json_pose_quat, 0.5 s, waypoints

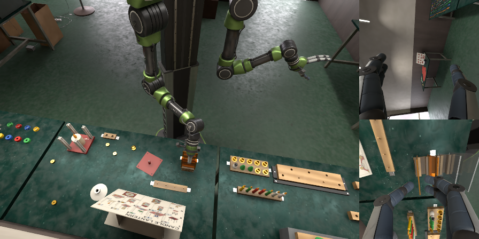R 441 -151 181, 0 0 -100, -85 52 0, 21, tips 0 -20 146, 12 19 146, -12 19 147. L 339 664 512, 49 86 -14, -8 -12 -99, 126, tips 0 75 145, 12 -74 147, -12 -74 147. Base. Camera 818 -401 1176, -53 24 -81, 38 92 3
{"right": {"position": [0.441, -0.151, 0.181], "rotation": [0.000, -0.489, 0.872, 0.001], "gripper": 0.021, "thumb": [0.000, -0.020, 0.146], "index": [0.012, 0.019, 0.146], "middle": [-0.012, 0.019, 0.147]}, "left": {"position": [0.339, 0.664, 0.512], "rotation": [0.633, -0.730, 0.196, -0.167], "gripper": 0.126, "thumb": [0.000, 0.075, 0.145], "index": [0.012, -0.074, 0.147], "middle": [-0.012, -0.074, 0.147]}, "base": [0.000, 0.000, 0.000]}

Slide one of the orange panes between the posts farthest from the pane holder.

{"right": {"position": [0.441, -0.154, 0.150], "rotation": [-0.002, -0.487, 0.873, -0.001], "gripper": 0.012, "thumb": [0.000, -0.016, 0.146], "index": [0.012, 0.014, 0.146], "middle": [-0.012, 0.015, 0.147]}, "left": {"position": [0.339, 0.665, 0.511]}}
